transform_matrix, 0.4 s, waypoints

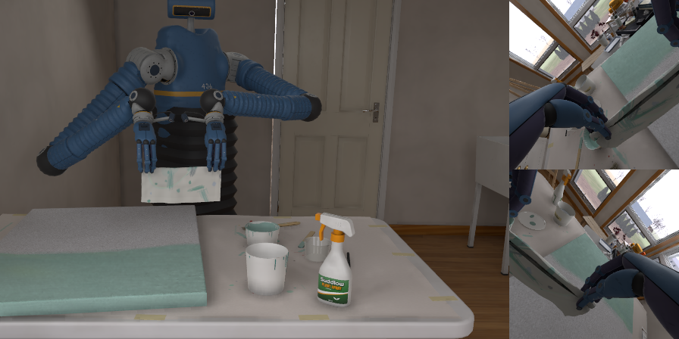R 438 -531 245, 0 0 -100, 85 -53 0, 6, tips 15 18 145, 22 39 141, 6 39 141, -10 42 138. L 546 -358 244, 0 0 -100, -85 53 0, 5, tips 14 -19 145, 23 -38 141, 6 -40 142, -10 -42 138. Camera 1716 -1379 567, -68 71 -21, 72 70 2
right matrix: 0.527 0.850 -0.004 0.438 0.850 -0.527 -0.003 -0.531 -0.004 -0.002 -1.000 0.245; gripper: 0.006; thumb: 0.015 0.018 0.145; index: 0.022 0.039 0.141; middle: 0.006 0.039 0.141; ring: -0.010 0.042 0.138
left matrix: -0.527 -0.850 0.000 0.546 -0.850 0.527 0.001 -0.358 -0.001 0.001 -1.000 0.244; gripper: 0.005; thumb: 0.014 -0.019 0.145; index: 0.023 -0.038 0.141; middle: 0.006 -0.040 0.142; ring: -0.010 -0.042 0.138

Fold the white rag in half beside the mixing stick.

right matrix: 0.547 0.837 -0.003 0.495 0.837 -0.547 -0.001 -0.445 -0.002 -0.002 -1.000 0.257; gripper: 0.000; thumb: 0.016 0.029 0.145; index: 0.021 0.033 0.139; middle: 0.006 0.037 0.139
left matrix: -0.552 -0.834 -0.003 0.607 -0.834 0.552 0.002 -0.274 0.000 0.003 -1.000 0.255; gripper: 0.000; thumb: 0.015 -0.033 0.145; index: 0.021 -0.033 0.138; middle: 0.006 -0.036 0.140
